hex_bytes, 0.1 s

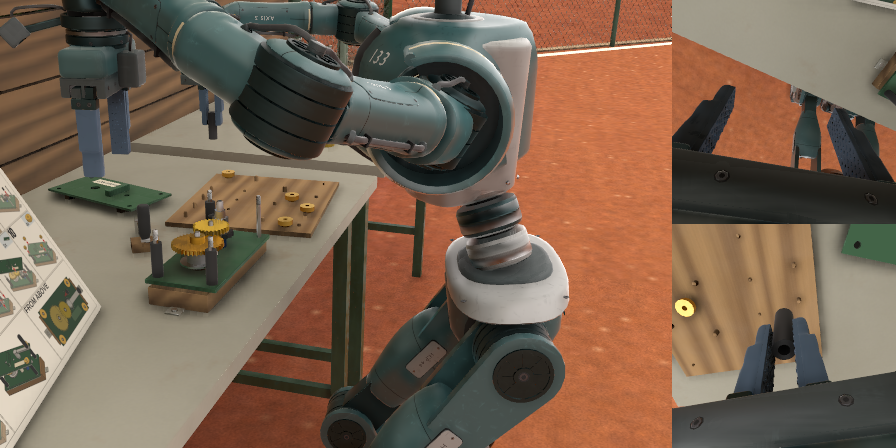R -247 380 1608, 1 100 1, -99 1 12, 17. L -247 242 848, 0 100 0, 6 0 100, 80. Base. Camera 559, 1 35 94, 100 -2 0

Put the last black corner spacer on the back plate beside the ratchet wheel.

8E07A07C780680471FFFF80080080080080080045D800800800
